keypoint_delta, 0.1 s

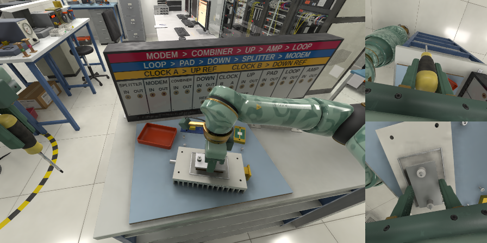R 86 405 245, 1 100 -1, 13 0 99, 49. L -327 228 194, 0 100 0, -16 1 99, 29. Base. Head -7 44. Camera 492, 0 70 72, 100 0 0

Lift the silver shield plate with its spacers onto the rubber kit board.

R500479501501501509498501489 L500500500505499472496499528 B500500500
